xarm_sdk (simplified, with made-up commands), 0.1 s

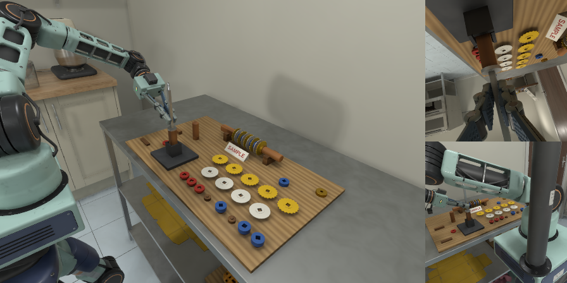R 445 132 166, 1 -87 -50, 100 1 0, 9. Base. Camera 92 -548 510, 54 68 -50, 79 -62 1
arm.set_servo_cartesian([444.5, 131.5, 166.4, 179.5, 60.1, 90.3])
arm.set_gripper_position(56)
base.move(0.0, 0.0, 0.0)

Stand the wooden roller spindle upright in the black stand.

arm.set_servo_cartesian([444.6, 131.5, 162.0, 179.4, 60.1, 90.3])
arm.set_gripper_position(0)
base.move(-0.1, 0.0, 0.0)
